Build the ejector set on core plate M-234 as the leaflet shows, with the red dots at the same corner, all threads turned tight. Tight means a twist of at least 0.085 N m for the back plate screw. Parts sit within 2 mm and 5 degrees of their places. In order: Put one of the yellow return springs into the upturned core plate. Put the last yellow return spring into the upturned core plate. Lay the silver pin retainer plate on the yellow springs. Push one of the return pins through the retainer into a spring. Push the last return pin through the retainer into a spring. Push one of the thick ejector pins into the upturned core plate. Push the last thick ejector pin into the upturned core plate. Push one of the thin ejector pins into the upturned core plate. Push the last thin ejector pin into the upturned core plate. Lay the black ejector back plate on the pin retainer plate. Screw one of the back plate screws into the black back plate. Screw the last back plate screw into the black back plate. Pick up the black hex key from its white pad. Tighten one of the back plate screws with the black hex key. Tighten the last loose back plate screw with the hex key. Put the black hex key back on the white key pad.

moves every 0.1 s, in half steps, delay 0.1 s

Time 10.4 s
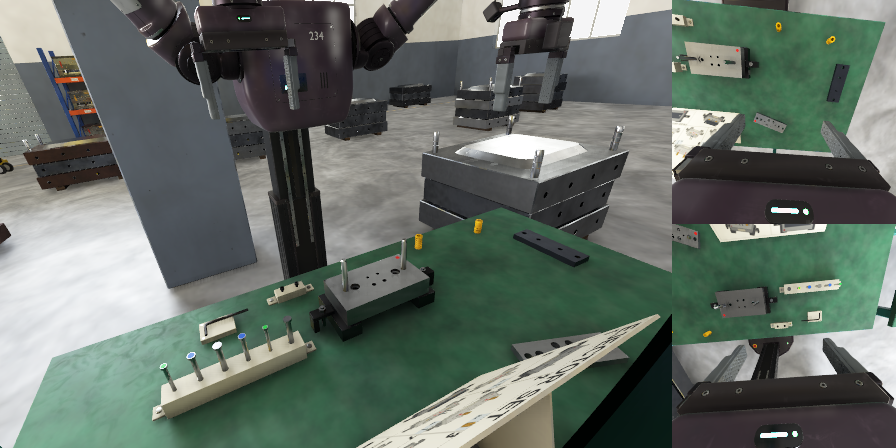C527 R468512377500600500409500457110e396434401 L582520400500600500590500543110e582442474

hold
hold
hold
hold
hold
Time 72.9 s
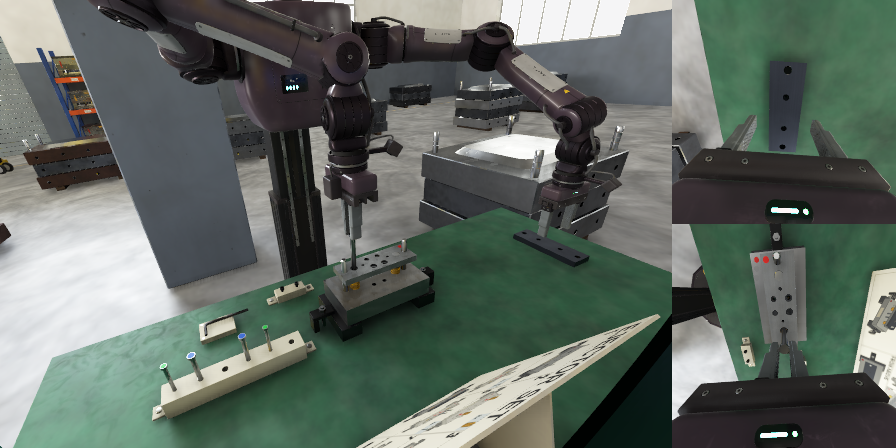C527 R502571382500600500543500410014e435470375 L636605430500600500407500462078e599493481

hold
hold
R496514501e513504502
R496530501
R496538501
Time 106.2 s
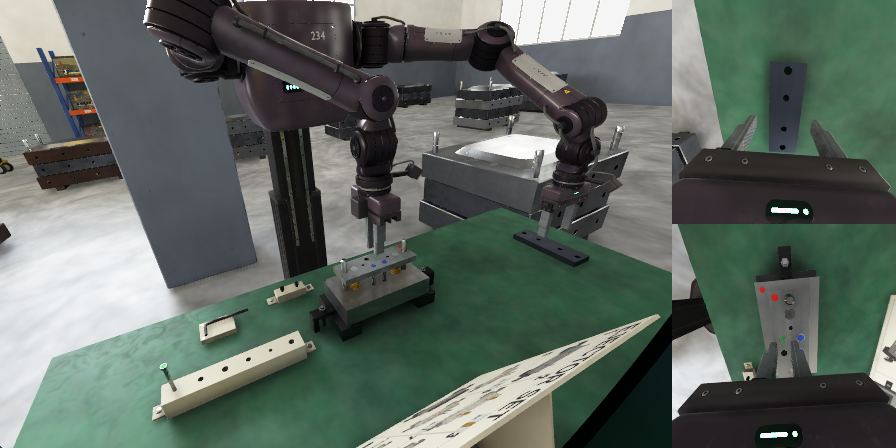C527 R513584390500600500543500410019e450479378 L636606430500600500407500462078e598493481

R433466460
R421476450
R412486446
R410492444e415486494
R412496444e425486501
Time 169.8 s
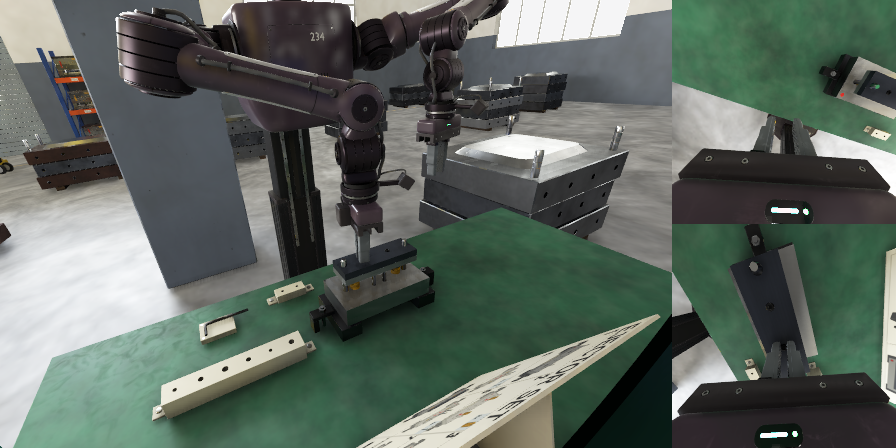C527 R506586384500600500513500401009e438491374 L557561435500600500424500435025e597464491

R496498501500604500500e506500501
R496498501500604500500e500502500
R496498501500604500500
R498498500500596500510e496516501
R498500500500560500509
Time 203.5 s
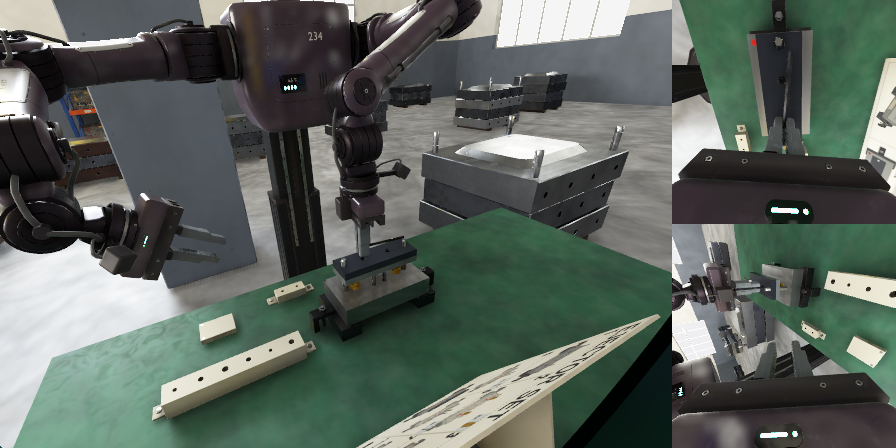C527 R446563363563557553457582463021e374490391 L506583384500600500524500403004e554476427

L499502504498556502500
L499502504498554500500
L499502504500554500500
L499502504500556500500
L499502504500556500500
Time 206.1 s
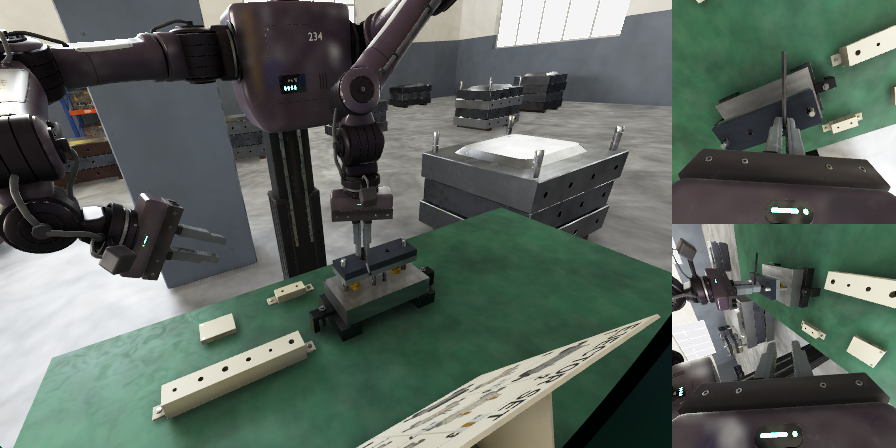C527 R446563363563557553456582463021e374490391 L506583383499600499400499505005e548466427

hold
hold
L501498504500486498500
L501498504500472498500
L503490504500478500500
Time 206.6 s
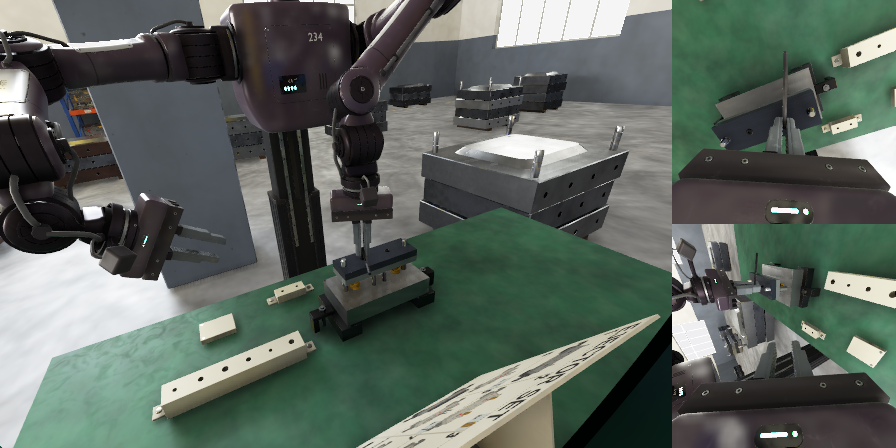C527 R446563363563557553457582463021e374491391 L506583383500600499400500498005e549467427

L503484504500484500500
L507484505500464500500
L512490508500436500500
L514492511500414500500
L516492511502402500500e523524504
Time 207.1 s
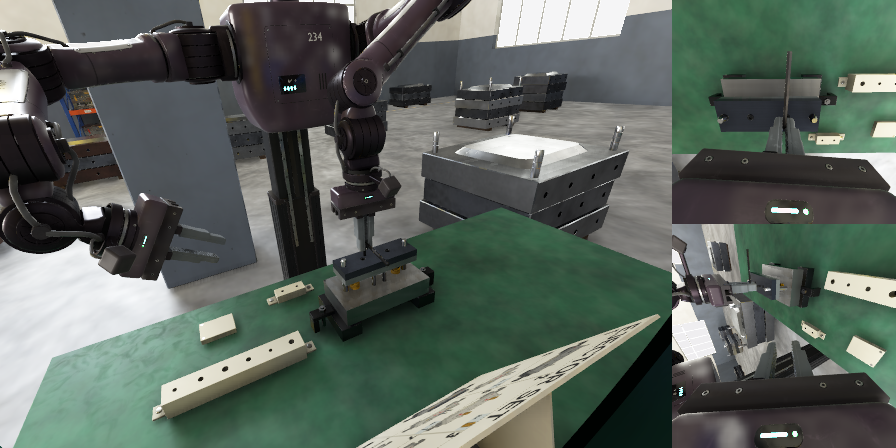C527 R445563363563557553457582463021e374491391 L508580384500600499409499458004e553468428

L516492511502398500500e521524504
L514494511500398498500e524526506
L515496513500396498500e526530507
L517496513500396500500e526528509
L518498511500396500500e520524508
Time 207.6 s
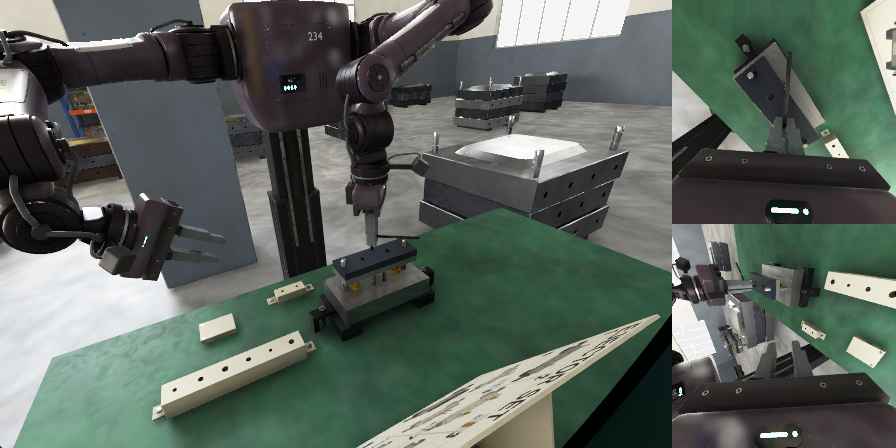C527 R446563363563557553457582463021e374490391 L512578386500600500484500401004e561475431

L516498509500396500500
L514500511500396500500
L516500511500398500500e514510507
L516500511500398500500e509500506
L516500511500396500500e509502506
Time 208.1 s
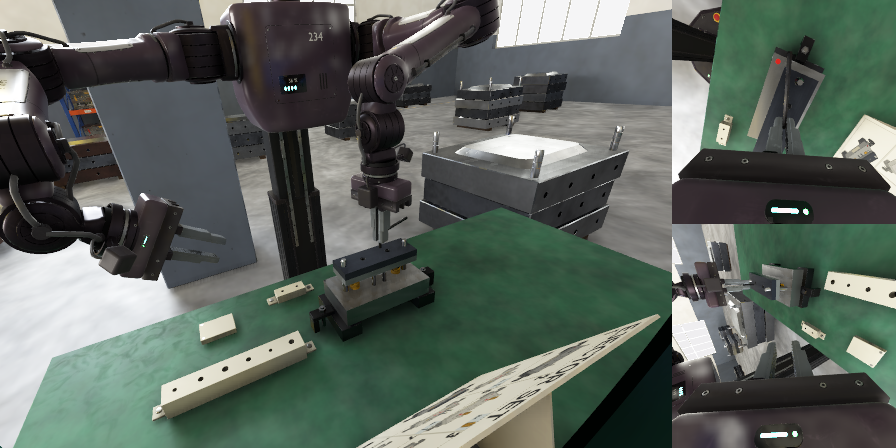C527 R446562363563557553456582463021e374490391 L516578388500600500574500433004e567481434

L514502509500400500500e507504505
L514504507500410500500e507508505
L510504508500436500500
L505502507500464500500
L503502506500484500500
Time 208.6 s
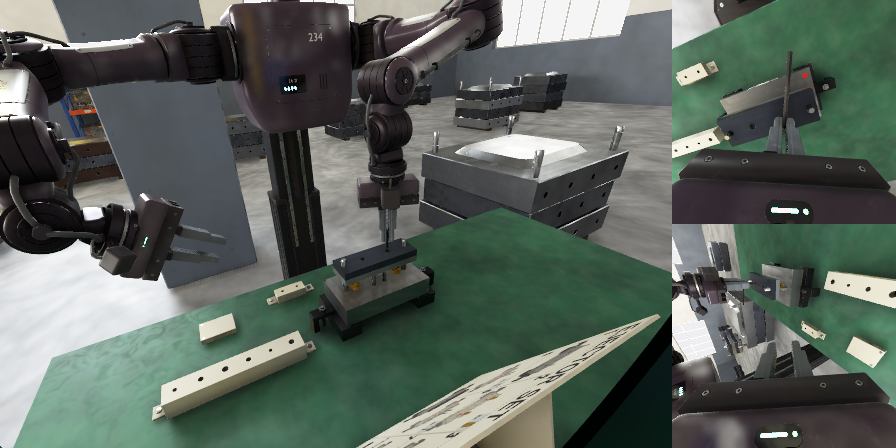C527 R446563363563557553456582463021e374491391 L519579390500600501600500504004e570482436

L503504504
hold
hold
hold
L501502504
L500506502
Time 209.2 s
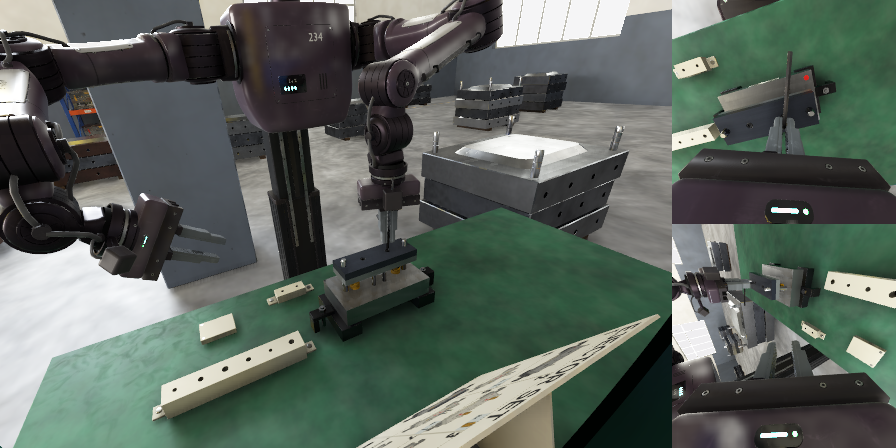C527 R446563363563557553456582463021e374491391 L520580390500600501600500508004e571483436

L500510502
L501508504500506500500
L500506502498544500500
L500506502500584500500
L500506502500602500500e488478492
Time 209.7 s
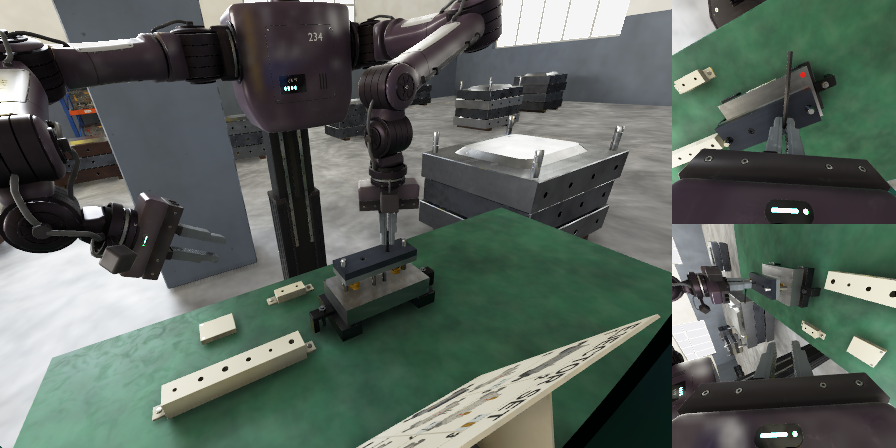C527 R446562363563557553457582463021e374491391 L520581390500600500599500486004e570483436

L500506502500606500500
L500506502500606500500e482472491
L501506504500606502500
L501506504500606502500e482474493
L499506504500606500500
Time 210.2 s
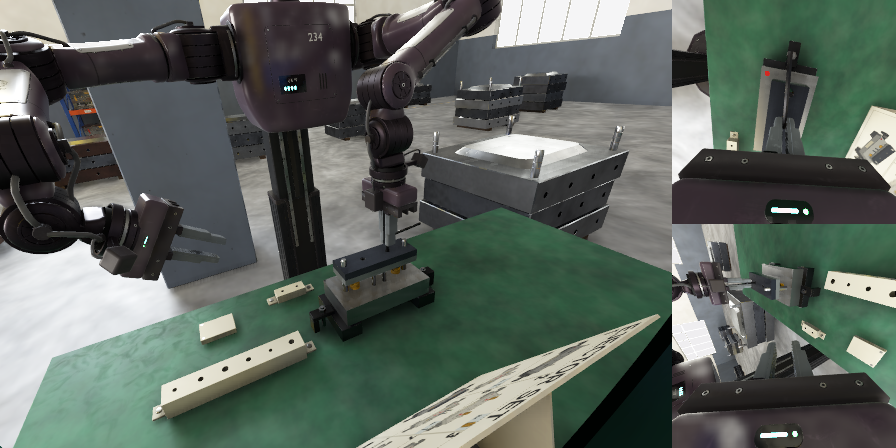C527 R445563363563557553457582463021e374491391 L520581390500600501542501409004e567476435

L499506504498606500500
L499506504500608502500e476472492
L499506504500606502500
L499506504500606500500e484490493
L499506506500608500500e491500494
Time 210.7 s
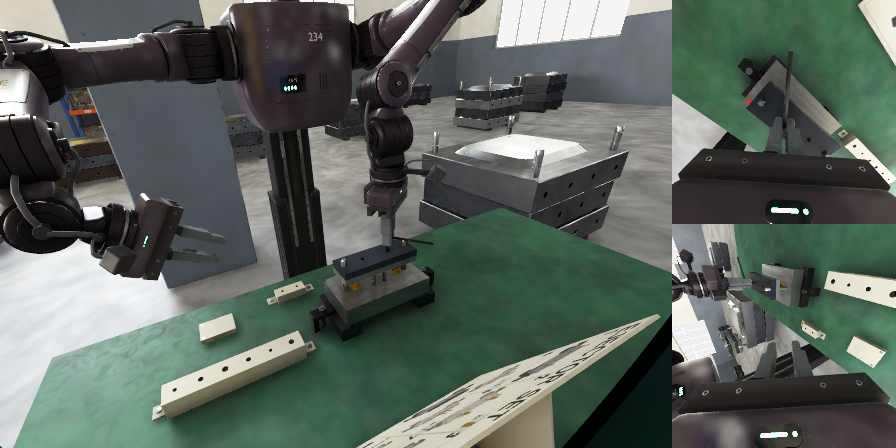C527 R446563363563557553457582463021e374491391 L520581390500600500446500416004e562467433

L499506506500608502500e495502497
L501506506500606502500e502512498
L501506506500606500500e499510496
L501506506500606500500e495506495
L501506506500606500500e497506496
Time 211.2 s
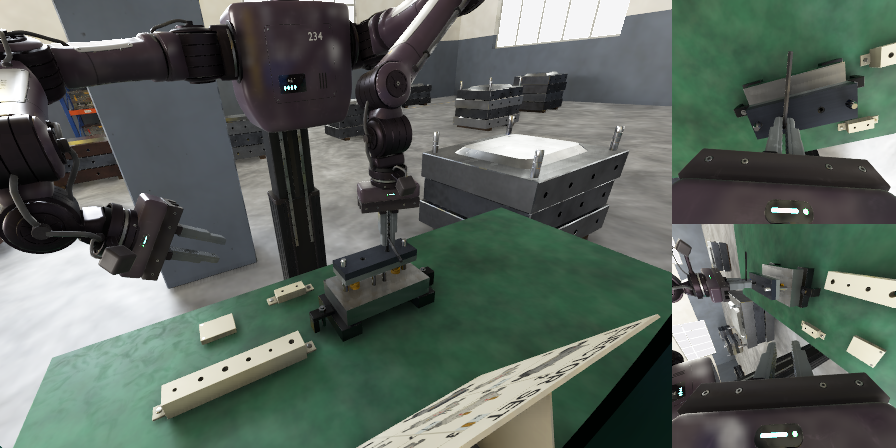C527 R446562363563557553457582463021e374490391 L520581390500600500400500500004e562466433

L501506506500606500500e493504495
L501508506502606500500e495506495
L501508506502606500500e495504495
L503508506500606502500e497506496
L503508506500606502500e502512498
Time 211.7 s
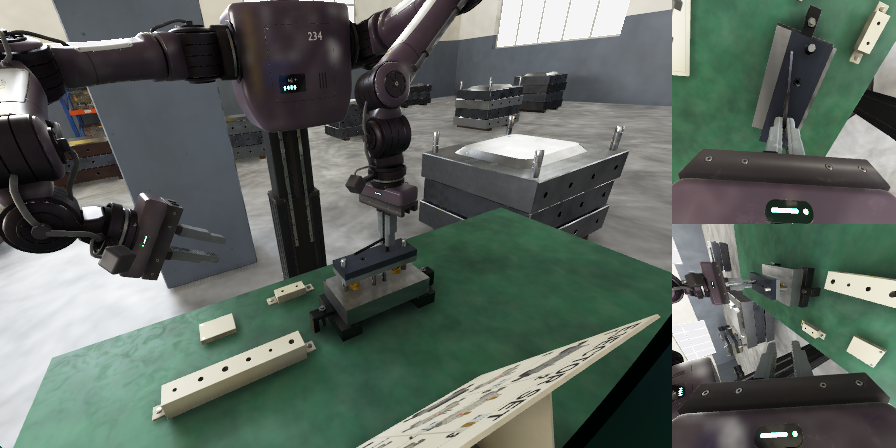C527 R445562363563557553457582463021e374490391 L519581390500600500446500584004e561466433

L503508506500606500500e495508495
L503508506502606500500e493506493
L503508504502606500500e486498493
L503508504500606500500
L503508504500600500500
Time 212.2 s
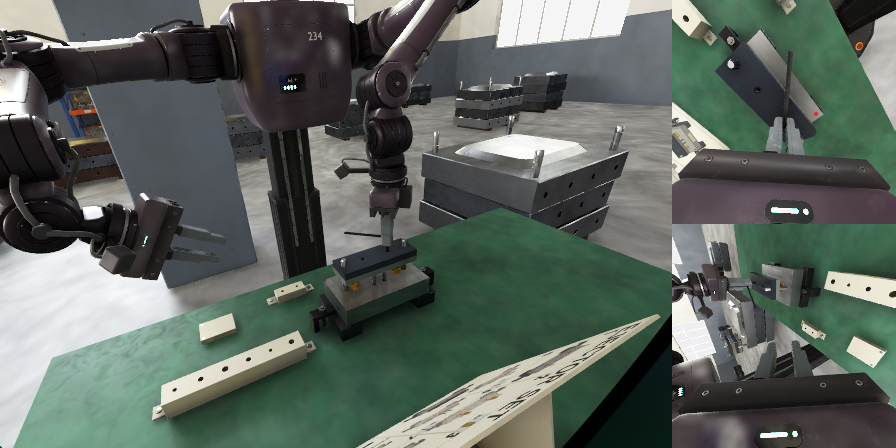C527 R446563363563557553457582463021e374490391 L519581390499600501542500591004e561465433

L503508504500562498500
L503508504500522498500
hold
hold
L503500504
L503494504500494500500
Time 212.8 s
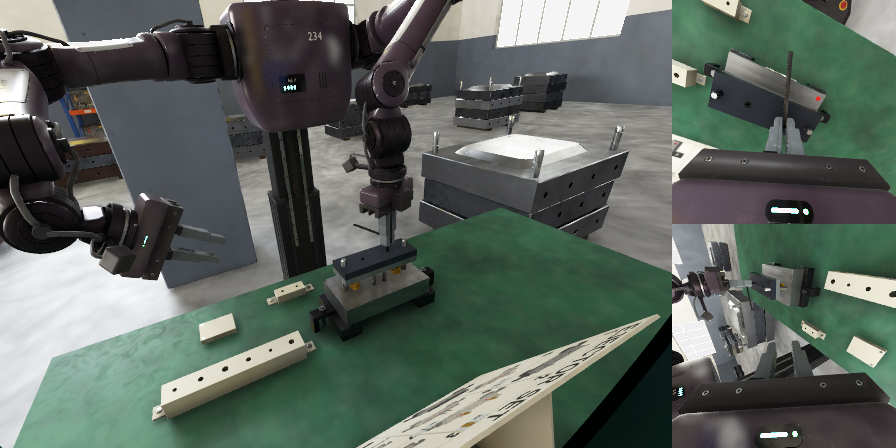C527 R446563363563557553457582463021e375490391 L520581390500600500572500569004e557461433

L503492504500456500500
L501494504500414500500
L499498504500398500500
L501498504498396500500
L500498502498394498500
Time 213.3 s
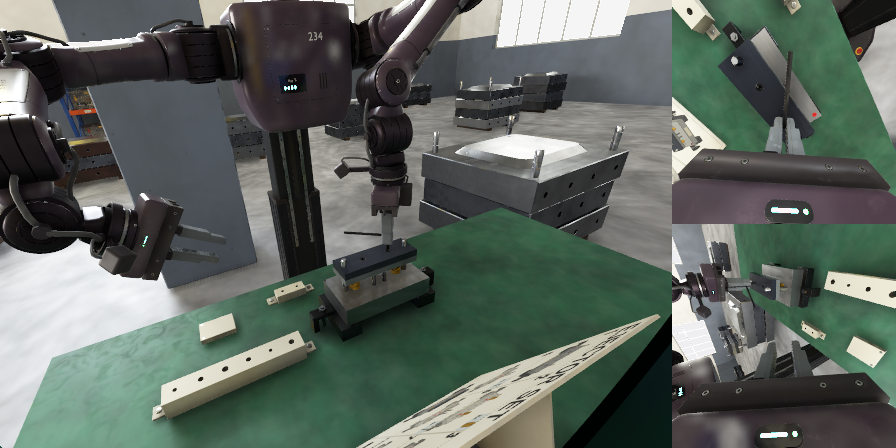C527 R446562363563557553456582463021e374490391 L520581390500600501517499599004e561465433

L500498502500394500500
L500500502500394500500
L501500504500394500500e510530500
L501500504500396500500
L500498502500396500500
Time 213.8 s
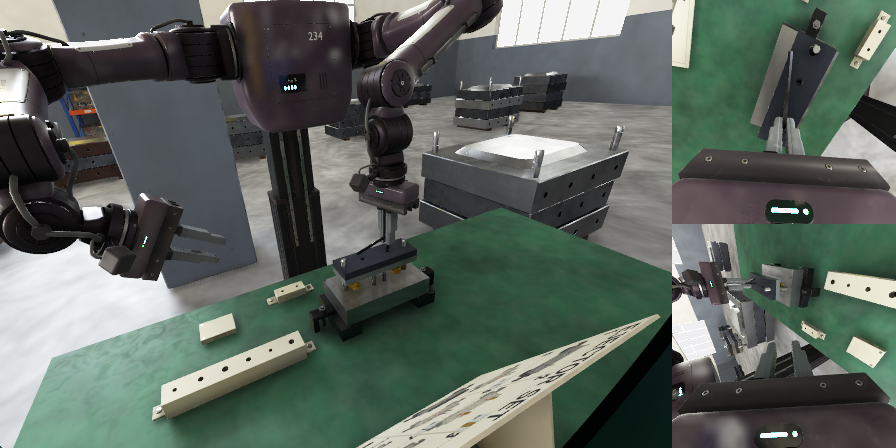C527 R446563363563557553456582463021e374490391 L520581390500600500425500566004e567474435

L501498504500394500500
L501500504500394498500
L501500504500394498500e500526498
L500498502500394500500e498516498
L500498502500394500500e495504497
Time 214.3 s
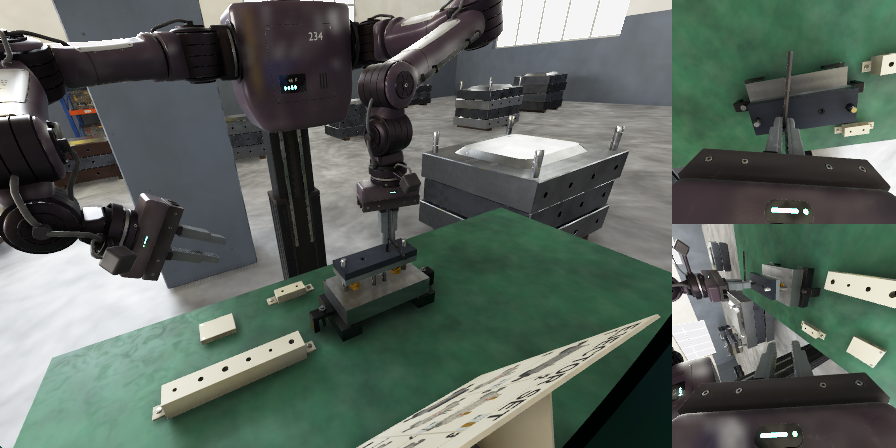C527 R446563363563557553456582463021e374490391 L520581390500600500404500472004e570482436

L500498502500394500500e495502497
L501498504498396500500e498498498
L501500504500394500500
L500500502500394500500e495502497
L501500504500394500500
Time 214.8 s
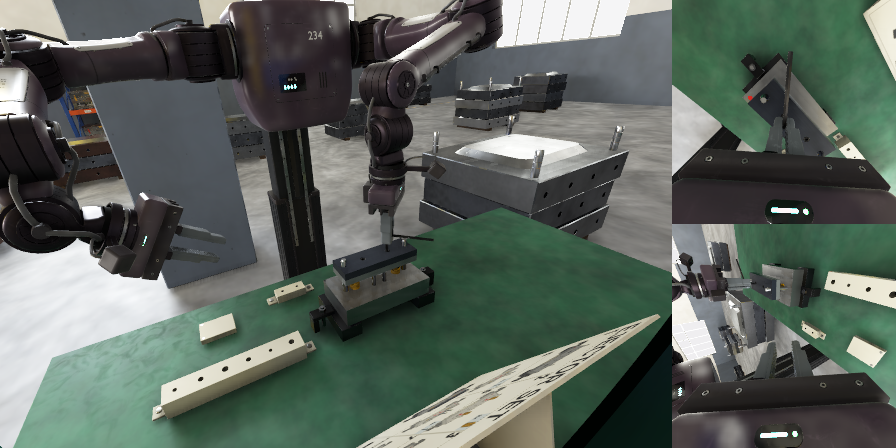C527 R446563363563557553457582463021e374490391 L520581390499600500473500404004e571483436

L500496502500394498500e493496495
L501498504500394500500e495500497
L501500504500394500500e493496495
L503500504500394500500
L502498502500394500500e495498497
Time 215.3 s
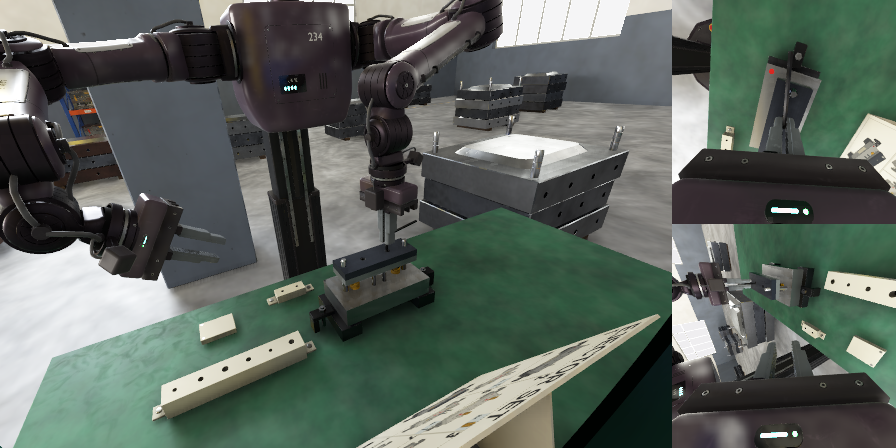C527 R446562363563557553457582463021e374490391 L520580390500600500567500426004e570483436

L501502504500402500500e493498495
L501504504500440500500
L501510504500478500500
L501508504
hold
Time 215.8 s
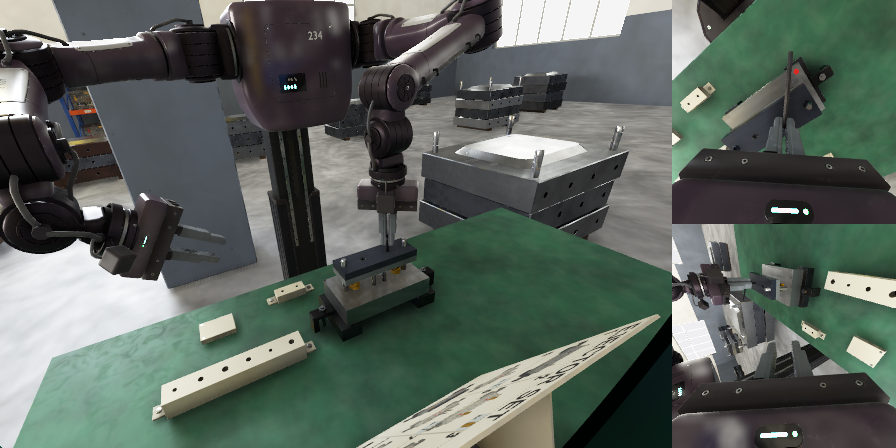C527 R446562363563557553457582463021e374490391 L520582390500600500597500475004e570483436

hold
L500506502500546502500
L500506502500592502500
L500508502500606500500e482474489
L500508502500608500500e484470491
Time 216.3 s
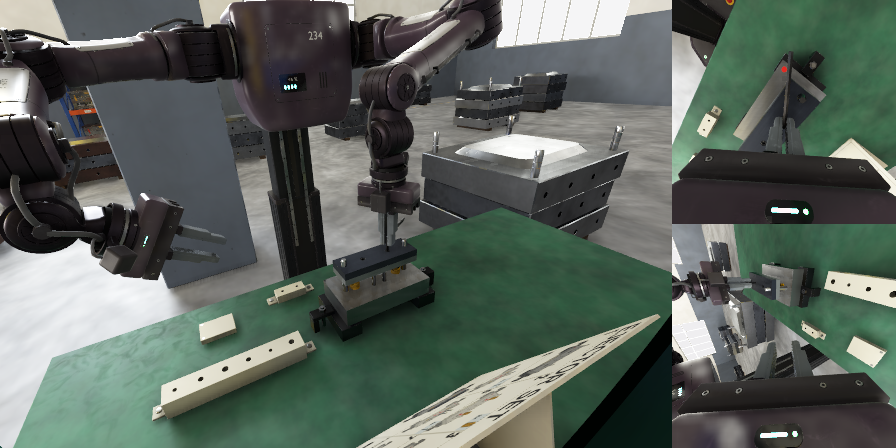C527 R446563363563557553456582463021e375490391 L520582390500600501578501437004e570482436

L501508504500608500500e484472493
L499508504498608500500
L499508504500608500500
L499508504500610502500
L499508504500608502500e478472492
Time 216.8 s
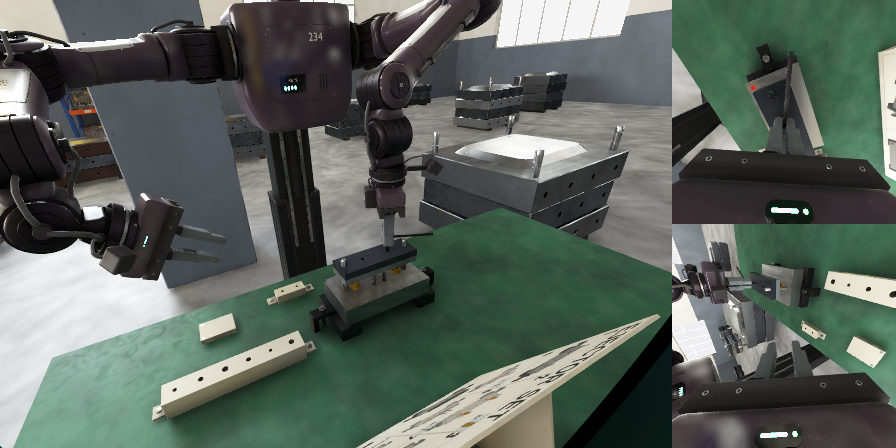C527 R446563363563557553457582463021e374491391 L520582390500600500488500401004e566473434

L499508504500608500500e474470491
L499508506500610500500e482486493
L499508506500610502500e489494496
L501508506500608502500e495504497
L501508506500608500500e497506496
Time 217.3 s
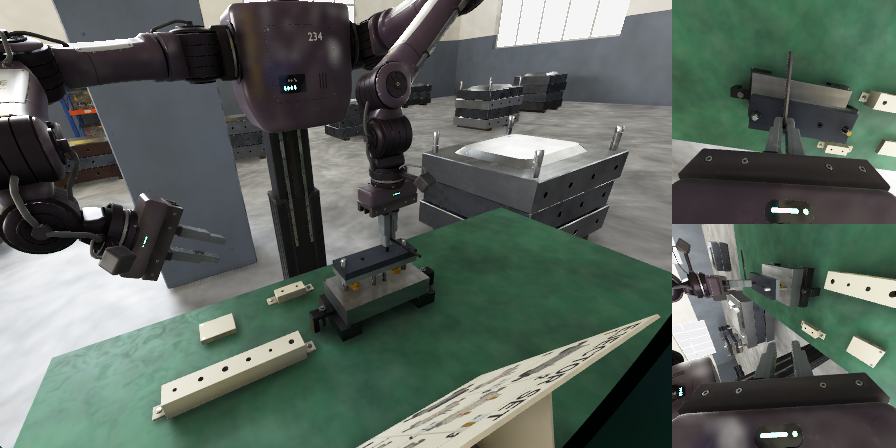C527 R445563363563557553457582463021e374490391 L520582390500600500409500458004e561466433

L501508506500608500500e497504496
L501508506500608500500e495506495
L501508506500608500500e497506496
L501508506502610500500e499510496
L501508506502608502500e499510496
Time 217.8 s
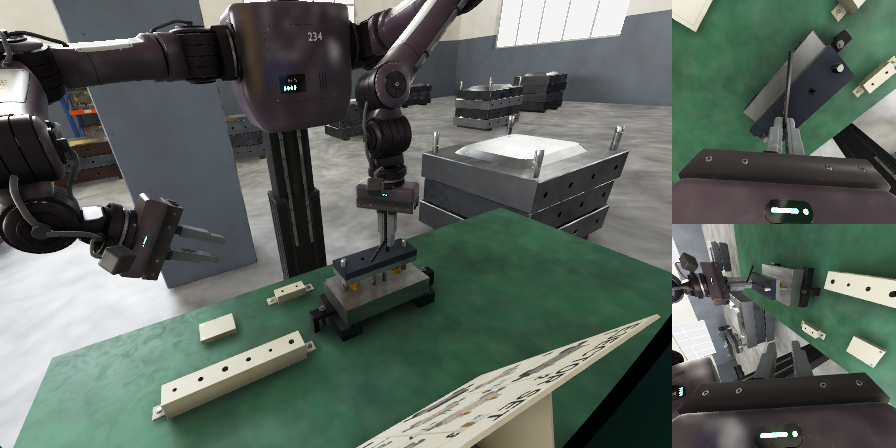C527 R445563363563557553457582463021e374490391 L520582390500600500416500554004e561466433

L503508506500608502500e493504495
L503508506500608500500e497506496
L503508506500610500500e499512496
L503508506500608500500e495506495
L503508504500608500500e484494493
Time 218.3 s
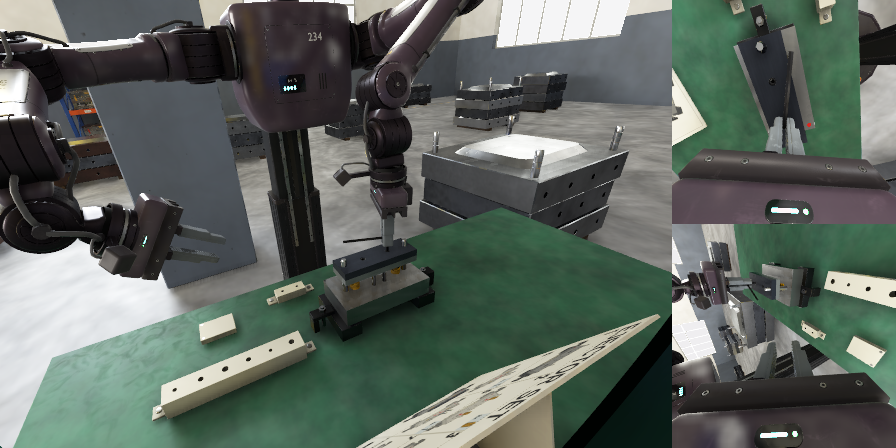C527 R445563363563557553457582463021e374490391 L519582390500600500502500600004e562466433

L503508504500608500500e472482491
L503508504500602500500
L503508504500564498500
hold
L503508504500506500500
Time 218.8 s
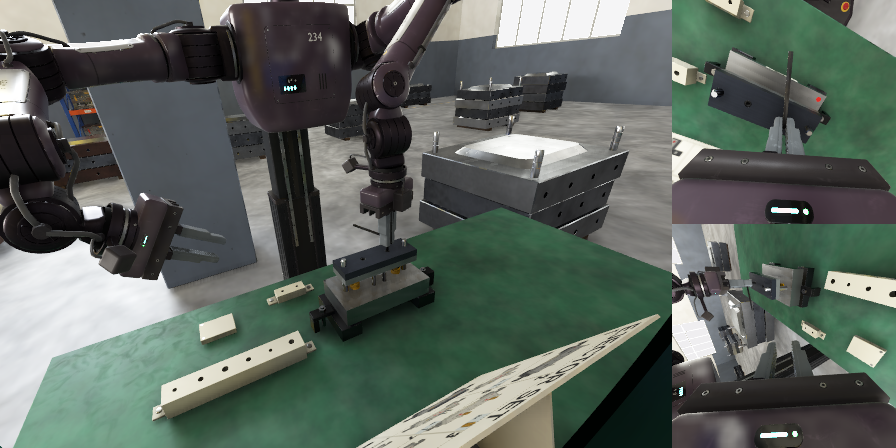C527 R445563363563557553457582463021e374491391 L519582390500600500571500570004e557461433

hold
hold
L503500504
L503494504500492500500
L503492504500456500500
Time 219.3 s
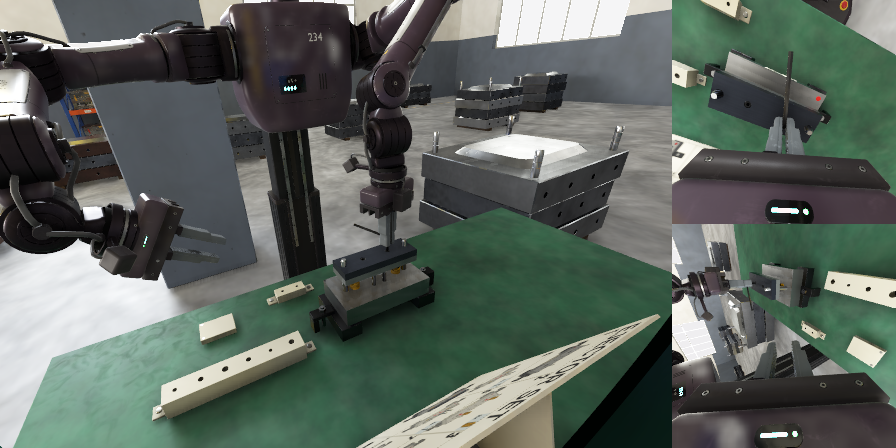C527 R446563363563557553456582463021e374491391 L520582390500600500572500570004e557461433

L501494504500416500500
L501498504500398498500
L501500504500396498500
L501500504500394500500
L500498502500394500500
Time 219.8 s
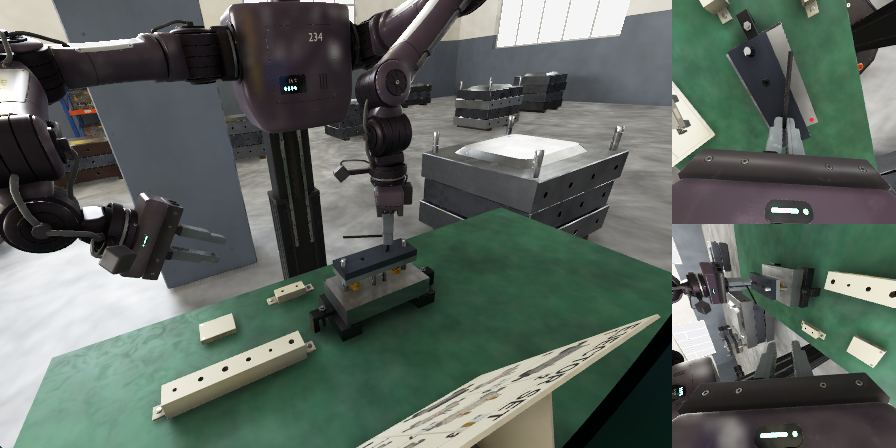C527 R446562363563557553456582463021e374491391 L520581390500600500497500600004e562467434

L500498502500394500500
L501500504500394500500
L501500504500394500500
L501500504500394498500e508526500
L500500502500396498500
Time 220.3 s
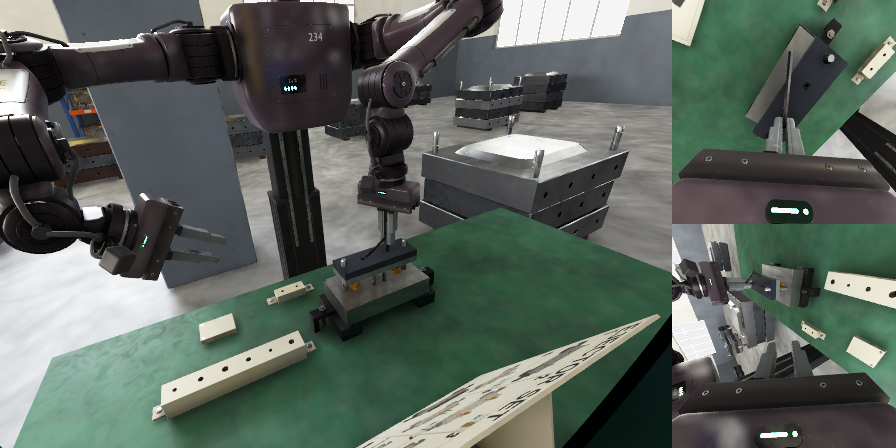C527 R446563363563557553456582463021e374491391 L520581390500600501413499550004e568476435

L500498502500394500500
L500498502500394500500
L501500504500394498500
L501500504500394498500e500506498
L503498504500394500500e498498498
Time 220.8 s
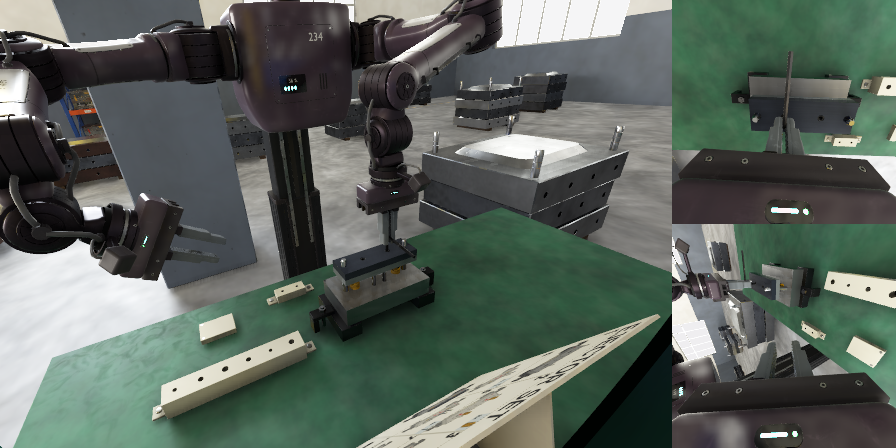C527 R446563363563557553456582463021e374490391 L520581390500600501412500453004e570484436

L501498504500396500500e495494497
L501500504500394498500e493502495
L500498502500394498500e493498495
L500498502500394500500e495504497
L500498502498394500500e500506500
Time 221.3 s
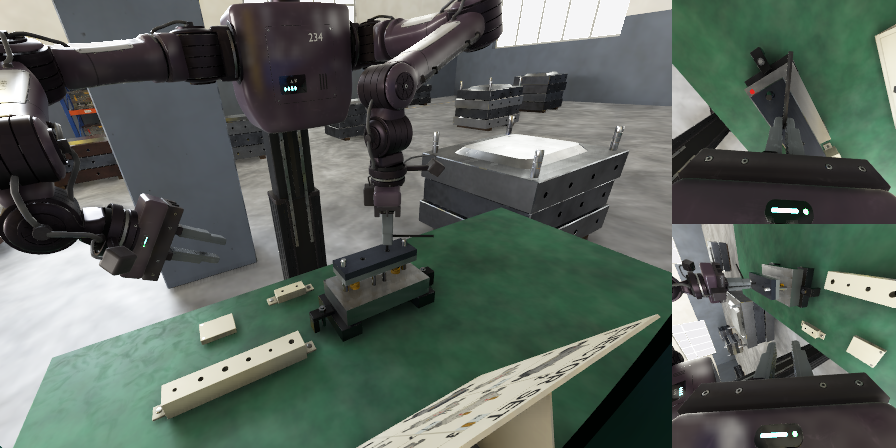C527 R446563363563557553456582463021e374491391 L520581390500600501493501400004e570483436

L501500504498394500500e500504500
L501500504500394500500e495500497
L500498502500394500500e493500495
L501500504500394500500e495502497
L501498504500402500500e495500497
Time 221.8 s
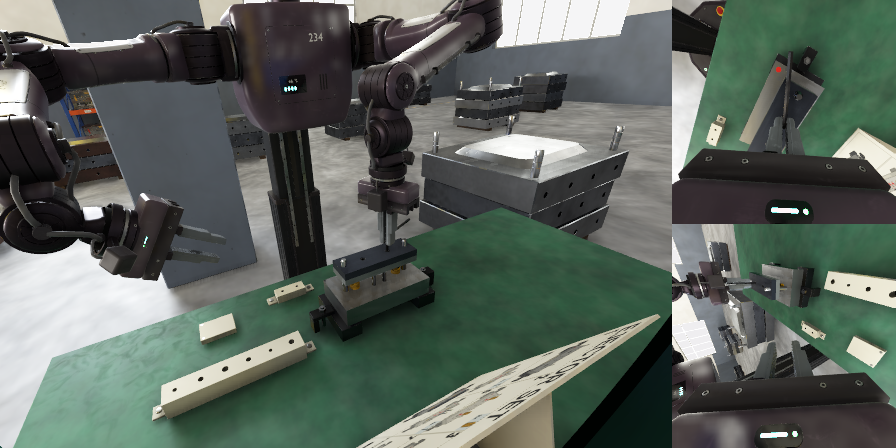C527 R446563363563557553456582463021e374491391 L520581390500600500581500441004e570483436

L501506504500440500500
L501512504500478500500
L500508502
L500508502
hold
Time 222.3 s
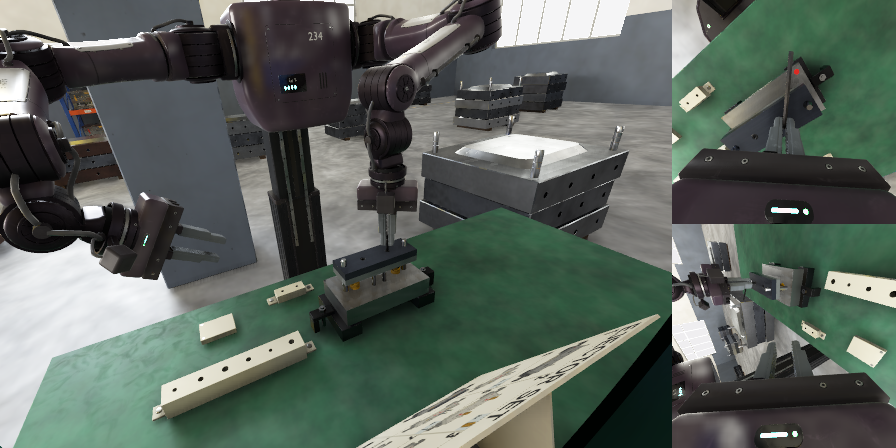C527 R446562363563557553457582463021e374490391 L520582390500600500597500476004e570484436

hold
L500508502500546502500
L500508502500592502500e491478494
L500508502498608500500e486470493
L501508504498608500500e482474491
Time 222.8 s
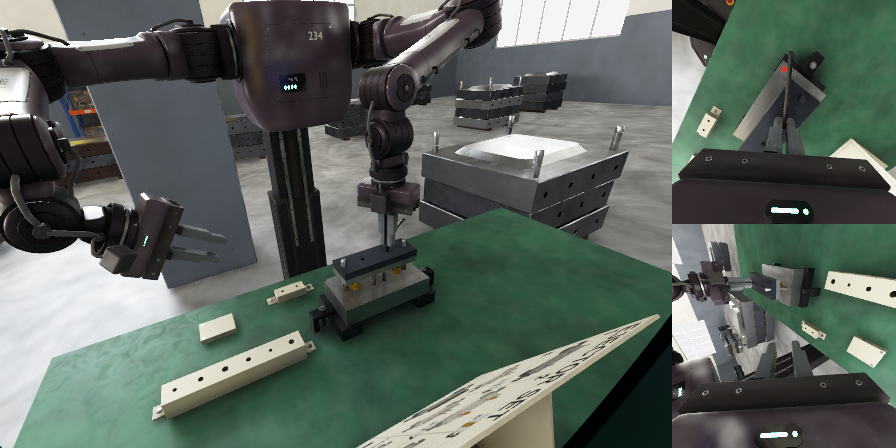C527 R446562363563557553457582463021e375490391 L520582390500600501578501437004e569481435

L501508504500608500500e484476493
L499508504500610500500e482476491
L499508504500610500500e480474492
L499508504500608502500e480478492
L499508504500608502500e478476492
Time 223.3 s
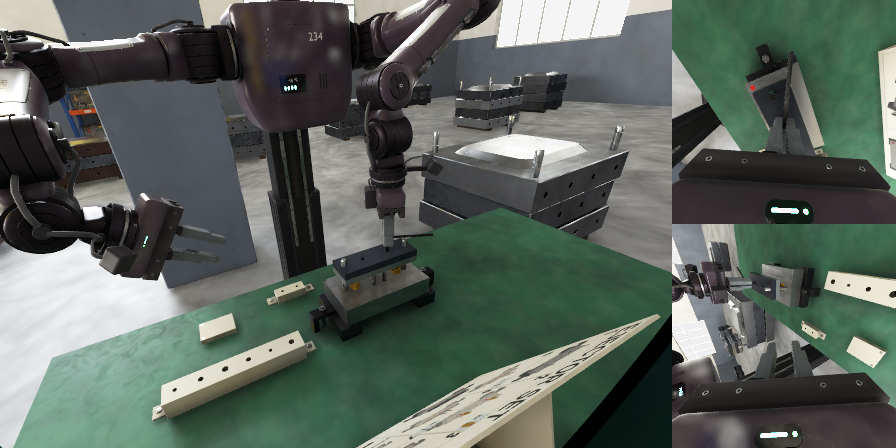C527 R446563363563557553456582463021e374490391 L520582390500600500487500401004e565472434

L499508504500610500500
L499508506500610500500e487492494
L499508506500602502500e491498496
L501508506500564502500
L501508506500524500500
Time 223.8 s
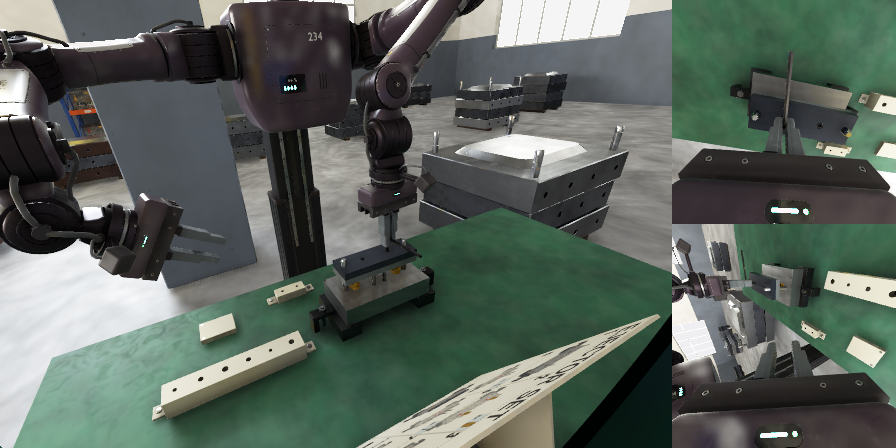C527 R446563363563557553456582463021e374490391 L520582390500600500412500452004e561467433

hold
hold
L501508506500524500500e506520497
L501508506500546500500e504516497
L501508506502552502500
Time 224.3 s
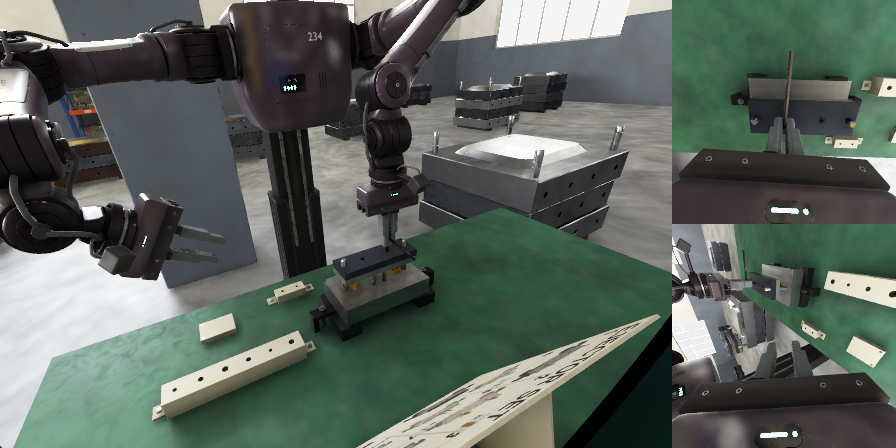C527 R445563363563557553457582463021e374490391 L520582390500600500406500467004e562467433

L501508506502554502500e495506495
L501508506500554500500e499512496
L501508506500554500500
L501508506500554500500
L501508506500554500500e499510496
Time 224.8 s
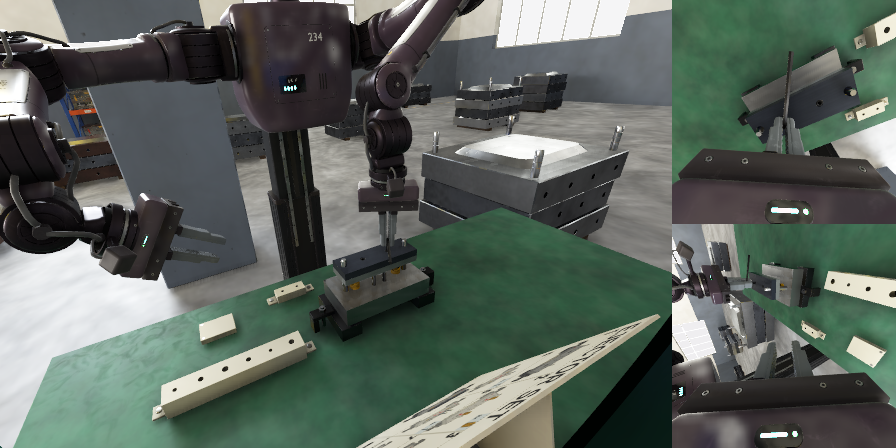C527 R446563363563557553457582463021e374491391 L520582390500600500401500516004e561467433

L501508506500554500500e501514496
L501508506502552502500e499510496
L501508506502540500500e499512496
L501508506500526500500e504516497
L503508506500520500500
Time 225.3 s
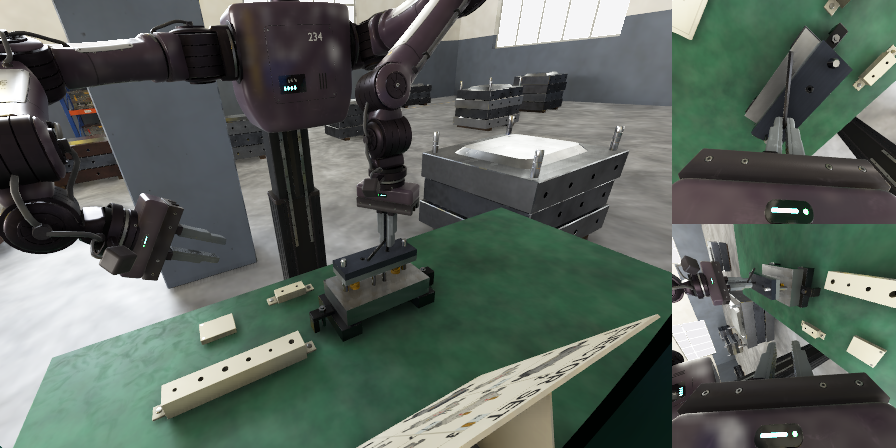C527 R446563363563557553457582463021e374491391 L520582390500600500416500555004e562467433

L503508506500520500500
L503508506500520500500
L503508506502520500500
L503508506502518500500
L503508506500518500500
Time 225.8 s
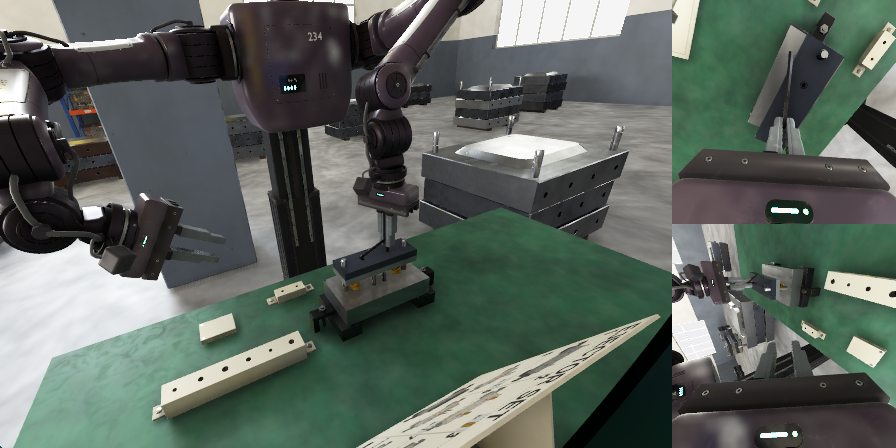C527 R445563363563557553457582463021e374490391 L520582390500600500427500568004e562467433

L503508506500520500500
L503508506500520500500e499510496
L503508506500518500500e501516496
L503508506500520500500e499512496
L503508506502534500500e495506495
